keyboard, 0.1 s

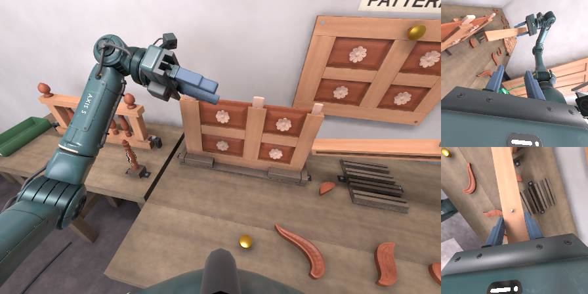R 422 224 254, -16 97 18, 47 -8 88, 42. L -17 171 344, 92 22 -32, -4 -77 -64, 44. Base. Head 0 42. Camera 500, 0 67 74, 100 0 0

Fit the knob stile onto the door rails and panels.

R> a22 r9 w4 i3 q7 x10
